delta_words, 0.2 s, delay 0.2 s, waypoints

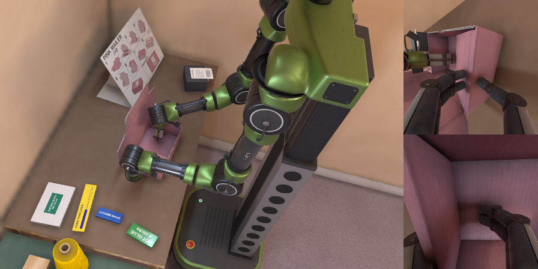R 4 1355 1025, 0 100 3, -23 3 -97, 48, tips 0 -43 145, 12 23 144, -12 21 144. L -55 1291 816, 21 68 70, -21 73 -65, 19, tips 0 20 144, 12 -16 146, -12 -16 146. Base. Camera 1372, 11 79 61, 99 -14 0

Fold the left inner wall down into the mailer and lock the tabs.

R right 1 down 9 near 2 tipright 1 open 8t500503500i500510503m500509503 L right 2 down 22 away 12 tipnear 12 ccw 1 tipleft 8 close 15t500498500i500503499m500502499 B500500500
